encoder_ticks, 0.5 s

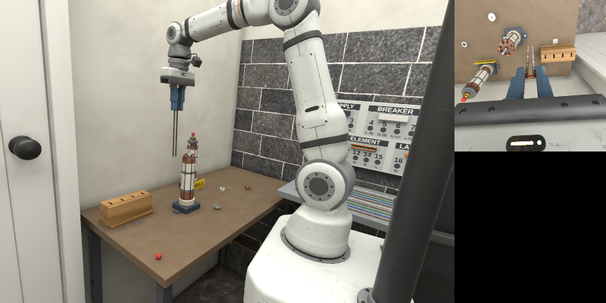R joints 9 14 87 1 79 1, 559 -76 399, 0 1 -100, 17 99 1, 17. Torso joints 449. Base. Camera 42 585 450, 42 -88 -23, -89 -45 9
2150,2208,3039,2055,2945,2057,17,449,0,0,2048

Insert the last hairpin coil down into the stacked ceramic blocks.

2224,2189,3074,2048,2925,1978,11,449,0,0,2048
